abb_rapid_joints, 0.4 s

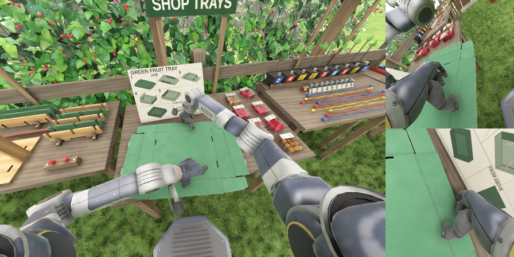R joints 4 68 -62 45 54 -76 1, 615 -29 13, -28 -19 -94, 78 52 -34, 29, tips 16 17 107, 16 78 108, 6 44 74, -10 40 66, -21 39 59. L joints 47 46 -107 125 30 -59 19, 309 -38 32, 8 -15 -99, -45 88 -17, 32, tips 17 -14 108, 16 -79 108, 6 -44 75, -10 -40 66, -21 -39 60. Torso joints 521. Base. Head -6 49. Camera 111 -7 579, 66 -7 -75, -10 -100 0
T_ROB_R: MoveAbsJ [3.8,68.2,-61.5,45.0,54.4,-75.6,0.8], vmax, fine, tool0;
T_ROB_R: g_MoveTo 29.0;
T_ROB_R: Set_thumb [16.0,16.6,107.0];
T_ROB_R: Set_index [15.9,77.7,107.8];
T_ROB_R: Set_middle [6.3,43.5,74.0];
T_ROB_R: Set_ring [-9.6,40.3,65.6];
T_ROB_R: Set_little [-21.3,39.2,59.4];
T_ROB_L: MoveAbsJ [47.5,45.8,-107.5,125.4,30.1,-58.8,19.1], vmax, fine, tool0;
T_ROB_L: g_MoveTo 31.9;
T_ROB_L: Set_thumb [16.6,-14.2,107.8];
T_ROB_L: Set_index [15.9,-78.5,107.8];
T_ROB_L: Set_middle [6.1,-43.6,74.6];
T_ROB_L: Set_ring [-9.9,-40.1,66.4];
T_ROB_L: Set_little [-21.3,-39.0,59.5];
Set_torso [520.5];
Set_base [0.0,0.0,0.0];
Set_head [-5.7,48.6];

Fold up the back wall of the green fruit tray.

T_ROB_R: MoveAbsJ [3.9,68.2,-61.5,45.1,54.4,-75.6,0.8], vmax, fine, tool0;
T_ROB_R: g_MoveTo 28.9;
T_ROB_R: Set_thumb [15.5,17.2,106.4];
T_ROB_R: Set_index [15.9,76.3,107.1];
T_ROB_R: Set_middle [6.3,43.7,74.3];
T_ROB_R: Set_ring [-9.7,39.9,65.4];
T_ROB_R: Set_little [-21.1,39.2,59.5];
T_ROB_L: MoveAbsJ [45.3,56.6,-97.1,112.1,52.2,-55.6,6.1], vmax, fine, tool0;
T_ROB_L: g_MoveTo 29.4;
T_ROB_L: Set_thumb [15.6,-16.2,106.3];
T_ROB_L: Set_index [15.9,-77.5,107.6];
T_ROB_L: Set_middle [6.6,-43.6,74.5];
T_ROB_L: Set_ring [-10.0,-40.6,66.3];
T_ROB_L: Set_little [-20.6,-39.0,59.6];
Set_base [-0.2,0.1,0.0];
Set_head [-5.8,48.6];
